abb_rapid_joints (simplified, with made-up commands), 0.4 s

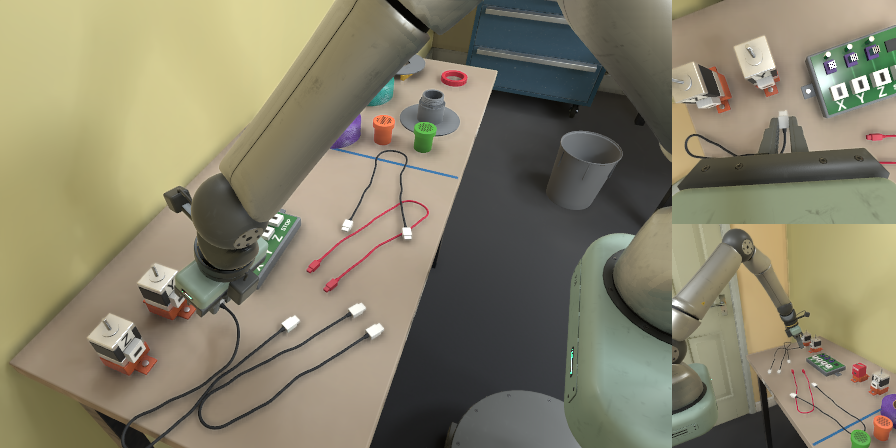R joints -16 42 11 100 -42 29 73, 600 199 58, 33 -8 -94, -24 -97 0, 14. Torso joints 515. Camera 300 488 578, 28 -66 -70, -92 -38 -1
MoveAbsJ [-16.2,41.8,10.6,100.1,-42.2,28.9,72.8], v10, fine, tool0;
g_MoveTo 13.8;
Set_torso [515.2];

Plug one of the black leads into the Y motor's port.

MoveAbsJ [-9.5,44.8,17.3,97.6,-45.7,26.9,59.1], v80, fine, tool0;
g_MoveTo 0.2;
